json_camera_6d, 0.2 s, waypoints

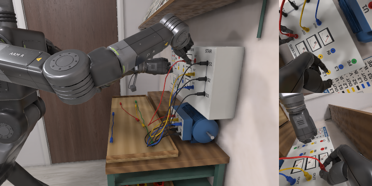R 191 -133 684, 61 55 57, -12 -65 75, 1, tips 16 35 124, 16 57 126, 7 45 63, -10 43 56, -22 42 51. L 141 -112 863, 60 -6 80, -80 -6 60, 10, tips 15 -29 125, 15 -65 125, 6 -43 74, -10 -40 66, -21 -39 60. Base. Camera 418, -1 -96 -28
{"right": {"position": [0.191, -0.133, 0.684], "rotation": [-0.781, 0.526, 0.337, -0.117, -0.652, 0.749], "gripper": 0.001, "thumb": [0.016, 0.035, 0.124], "index": [0.016, 0.057, 0.126], "middle": [0.007, 0.045, 0.063], "ring": [-0.010, 0.043, 0.056], "little": [-0.022, 0.042, 0.051]}, "left": {"position": [0.141, -0.112, 0.863], "rotation": [-0.011, 0.997, 0.082, -0.801, -0.058, 0.596], "gripper": 0.010, "thumb": [0.015, -0.029, 0.125], "index": [0.015, -0.065, 0.125], "middle": [0.006, -0.043, 0.074], "ring": [-0.010, -0.040, 0.066], "little": [-0.021, -0.039, 0.060]}, "base": [0.000, 0.000, 0.000]}

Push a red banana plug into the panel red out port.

{"right": {"position": [0.202, -0.135, 0.686], "rotation": [-0.778, 0.523, 0.348, -0.108, -0.657, 0.747], "gripper": 0.001, "thumb": [0.017, 0.045, 0.121], "index": [0.018, 0.046, 0.122], "middle": [0.007, 0.045, 0.062], "ring": [-0.010, 0.043, 0.056], "little": [-0.021, 0.041, 0.052]}, "left": {"position": [0.141, -0.111, 0.863], "rotation": [-0.018, 0.997, 0.077, -0.798, -0.061, 0.600], "gripper": 0.010, "thumb": [0.014, -0.029, 0.124], "index": [0.015, -0.065, 0.125], "middle": [0.006, -0.044, 0.074], "ring": [-0.010, -0.040, 0.066], "little": [-0.021, -0.039, 0.060]}, "base": [0.000, 0.000, 0.000]}
